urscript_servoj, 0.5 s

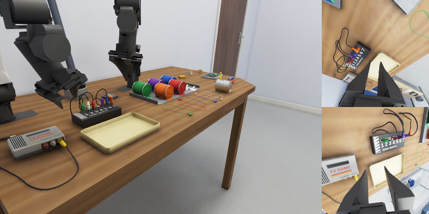R joints 6 7 102 67 64 6, 324 -195 113, 0 44 -90, -2 90 44, 46. L joints 44 22 74 75 85 -23, 323 47 136, 4 -18 -98, 92 38 -3, 24. Camera 878 -446 314, -59 72 -36, 77 64 3
servoj([0.1028, 0.1286, 1.7866, 1.1731, 1.1229, 0.0968]) # right
rq_move(99) # right
servoj([0.7687, 0.3774, 1.2974, 1.3116, 1.4752, -0.4000]) # left
rq_move(173) # left

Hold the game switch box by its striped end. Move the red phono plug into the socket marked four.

servoj([0.1397, 0.0495, 2.0221, 0.9831, 1.0117, 0.1448]) # right
servoj([0.9967, 0.4469, 1.1900, 1.3032, 1.4543, -0.5442]) # left
